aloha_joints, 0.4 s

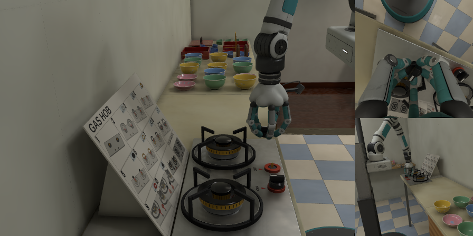R joints -37 36 125 0 20 -22, 390 246 90, 0 0 -100, 52 86 -1, 30, tips 0 -24 146, 22 -8 145, 14 18 145, -14 18 145, -22 -7 145. Torso joints 840. Base. Camera 505 1265 521, 13 -93 -35, -99 -13 -4
[-0.639, 0.621, 2.174, 0.001, 0.350, -0.391, 0.19, 0.000, -0.024, 0.146, 0.022, -0.008, 0.145, 0.014, 0.018, 0.145, -0.014, 0.018, 0.145, -0.022, -0.007, 0.145, 0.840, 0.000, 0.000, 0.000]

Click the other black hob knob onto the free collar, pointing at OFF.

[-0.783, 0.717, 2.020, 0.015, 0.408, -0.384, 0.10, 0.000, -0.006, 0.136, -0.001, -0.003, 0.132, 0.000, -0.001, 0.132, 0.000, 0.000, 0.132, 0.001, -0.003, 0.131, 0.840, 0.000, 0.000, 0.000]
